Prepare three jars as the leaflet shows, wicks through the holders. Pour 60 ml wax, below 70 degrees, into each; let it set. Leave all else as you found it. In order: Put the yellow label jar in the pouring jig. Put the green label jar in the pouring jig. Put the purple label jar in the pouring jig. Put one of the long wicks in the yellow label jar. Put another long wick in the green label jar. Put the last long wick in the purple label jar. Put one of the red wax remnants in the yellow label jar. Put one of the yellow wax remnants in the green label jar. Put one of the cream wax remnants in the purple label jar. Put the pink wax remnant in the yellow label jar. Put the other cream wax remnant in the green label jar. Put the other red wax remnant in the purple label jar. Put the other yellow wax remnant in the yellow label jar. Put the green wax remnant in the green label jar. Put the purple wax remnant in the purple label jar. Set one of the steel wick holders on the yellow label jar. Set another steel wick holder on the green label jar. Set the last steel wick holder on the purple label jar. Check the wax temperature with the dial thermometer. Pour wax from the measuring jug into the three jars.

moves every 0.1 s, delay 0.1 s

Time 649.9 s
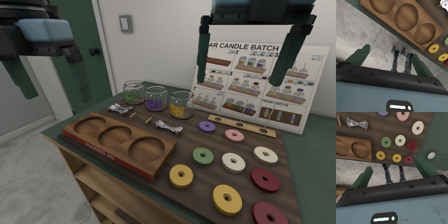C532 R528519308500600500599500487110e583494263 L444528313501600500599499487110e386510277 E508531

hold
R500497499e500503504 L500497500
R500491499e500505509 L500491499e500491498
R500483499e498502511 L500483499e500483497
R500477499e496491506 L500477499501500500500e501478497
R500473500e495481499 L500472500e503475497
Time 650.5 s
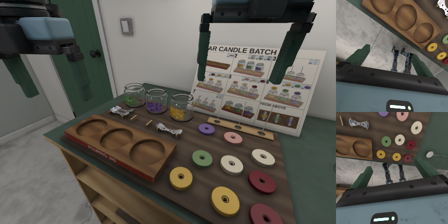C532 R530517308500600500599500487110e585499267 L447527314501600500599499487110e388510277 E508531

R500473500e495477496 L500472500e504476497
R500477500e496478496 L500477500e502478497
R499480500e498480497 L500480500e501480498
R499480501e498479497 L500480500e501479498
R500479501e498478497 L500479500e502478498
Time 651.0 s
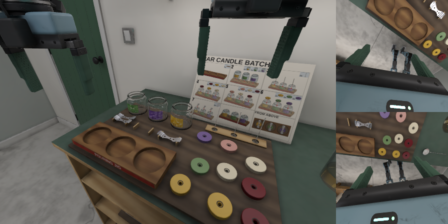C532 R530517310500600500599500486110e582500267 L446526316501600501599499486110e389511279 E508531

R500482501e500480497 L500482501e501479498
R500489501e501485498 L500489501499500500500e500484498
R501498501 L500498501
hold
R500500500 L500500501
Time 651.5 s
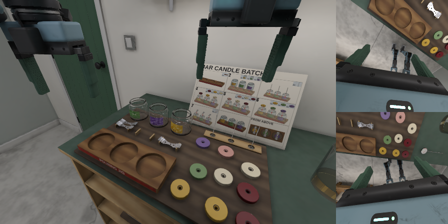C531 R532522318500600500599500488110e584502274 L448531322501600500599499488110e391512283 E508531

hold
hold
hold
B501502499
B501505497
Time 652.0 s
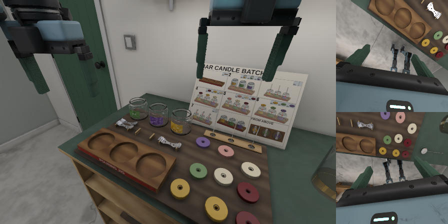C531 R531521317500600500599500488110e584502274 L448530322501600500599499488110e391512283 E508531

B502509495
B503513494
L499500500 B504516492
B505519490
B506521489
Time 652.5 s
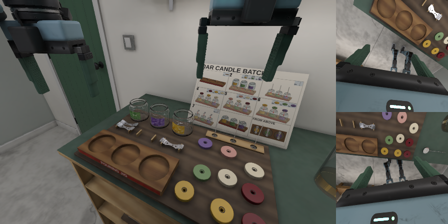C532 R530523314500600500599500486110e582503271 L446532320501600500599499487110e390513281 E508531

B507524488
B508527486
B508530485
B509532484
B509533483
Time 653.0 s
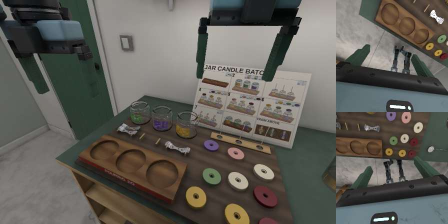C531 R531520315500600500599500487110e583501271 L447530320501600500599500487110e391511280 E508531

B510535481
B510537480
B510538481
B511539480
B511539480
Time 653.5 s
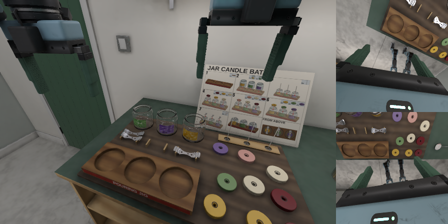C531 R531516316500600500599500485110e584497271 L447525323501600500599499486110e392507283 E508531

B511539480
B511539479
B511539479
B511539480
B511537481
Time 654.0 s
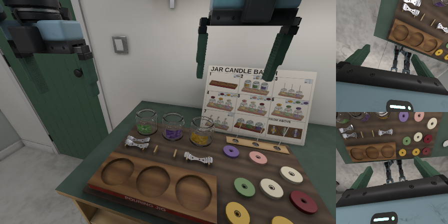C532 R528524315500600500599500486110e581505270 L444534321501600500599499486110e388515281 E508531

B510536481
B510535482
B509533483
B508531484
B508529485
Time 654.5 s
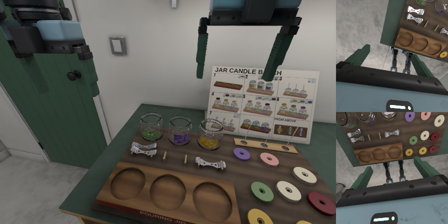C531 R529518316500600500599500486110e582499272 L446528322501600500599499486110e390509282 E508531

B507527486
B506524488
B506521489
B505518491
B504515492
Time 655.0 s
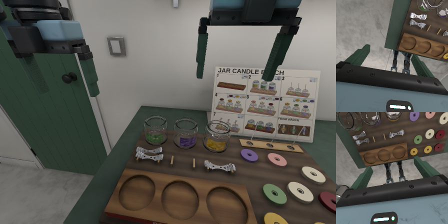C531 R530520314500600500599500486110e583501271 L446529320501600500599499487110e390511281 E508531

B503511494
B502508496
B501505498
hold
hold
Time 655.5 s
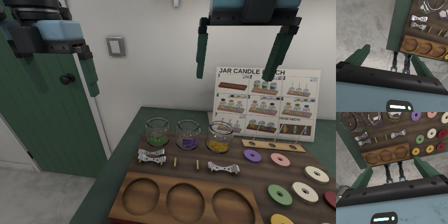C531 R529521316500600500599500487110e582502272 L446530321501600500599499487110e389512282 E508531

hold
hold
L500501501
L501501503501500500500
L502502505503500499500
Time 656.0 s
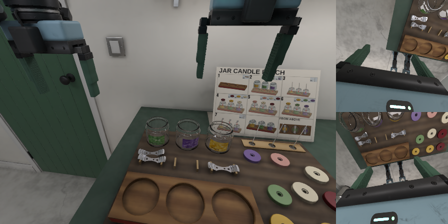C531 R529521316500600500599500487110e581502272 L446531322501600500599499487110e389512282 E508531

L504504508505500499500
L504505510506500499500
L506506512507500499500
L507506515508501498500e499500499
L508507518510501498500e499500499
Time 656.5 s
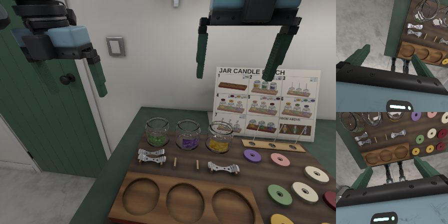C531 R530521316500600500599500487110e581502272 L448533327502599511599499487110e389513283 E508531

L508506520511502498500e498501499
L510506521512502498500e498502500
L511506523514503497500e498502500
L512505525516504497500e497504500
L513503526517506498500e497504500
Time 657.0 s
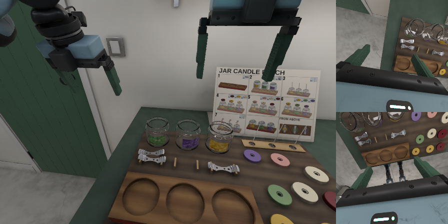C531 R530521316500600500599500487110e581502272 L453536338507594532598498483110e388513283 E508531

L515501526518507498500e498503500
L517500526519508498500e497504500
L519498525520510498500e497505500
L521495523521512498500e496506500
L523493520522514498500e496506500
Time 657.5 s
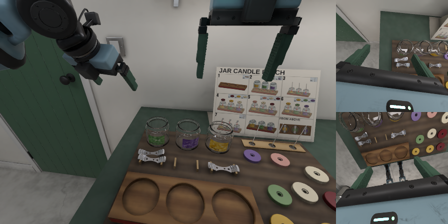C531 R530521316500600500599500487110e581502272 L462536352517578561595504468110e388515283 E508531

L526492516523515499500e496504499
L529491511523517500500e496504499
L533490504524520500500e497505500
L534488498524521500500e496504499
L532482495525522500500e495504498
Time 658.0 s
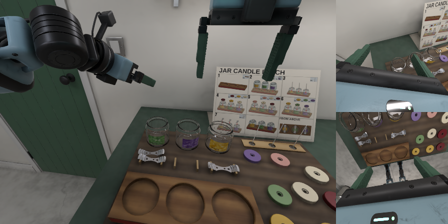C531 R529521316500600500599500487110e581502272 L478531359540547579581522445110e386518283 E508531

L526470496527521500500e494502496
L516459498529518500500e493500494
L509451497531516501500e491497491
L505452492533517504500e491496490
L506458483534518508500e490498490
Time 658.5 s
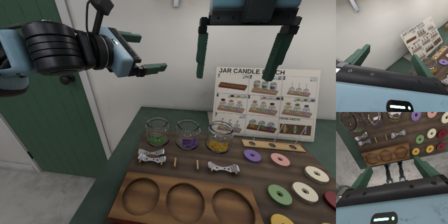C531 R530521316500600500599500487110e581502272 L488512356567507574559556442110e383518281 E508531

L511468471538520514500e492501493
L516479460544522520500
L517488452548521522500
L515496449550520522500
L511504448551520521500
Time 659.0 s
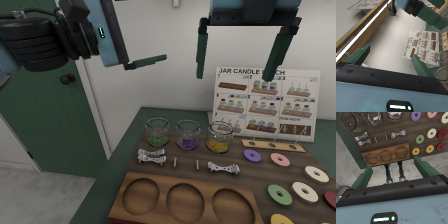C531 R530521316500600500599500487110e581502272 L495499337591488540517598491110e379518277 E508531

L507511449550520520500e494506497
L503518452550519518500e495505497
L498523455550520517500
L494529460548520517500
L489532465548521516500
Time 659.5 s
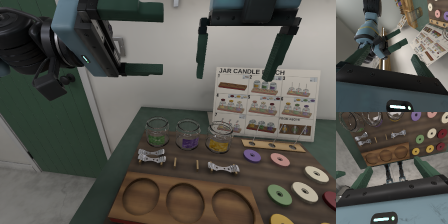C531 R530521316500600500599500487110e581502272 L497508312600506500496567575110e376522275 E508531

L485536470546522515500
L482538475544522515500
L478538481541522515500e495502495
L475537487539522516500
L473537491537523516500
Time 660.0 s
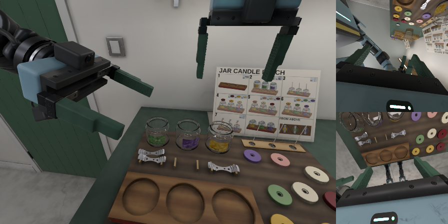C531 R530521316500600500599500487110e581502272 L487528298589543482523493597110e373525273 E508531

L470535496535523516500
L468532500531522516500
L467529503528522516500
L467526505526521516500
L466522508523520517500e497506499
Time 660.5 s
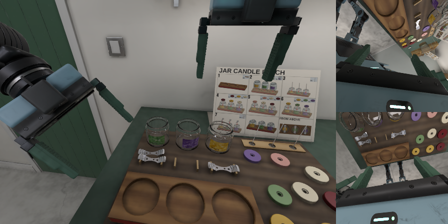C531 R530521316500600500599500487110e581502272 L470545297563576486566456561110e370527271 E508531

L466519509520519517500
L467516509518518516500
L469513509516516516500
L470510509514514515500
L471507508511513515500
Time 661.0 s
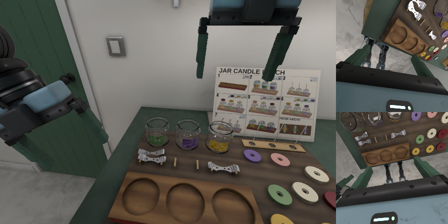C531 R530521316500600500599500487110e581502272 L453554302535594500592466520110e368529269 E508531

L473505508509512514500
L476504507508511513500
L478502506507510512500e500504501
L480501505506508510500
L483501504504506509500
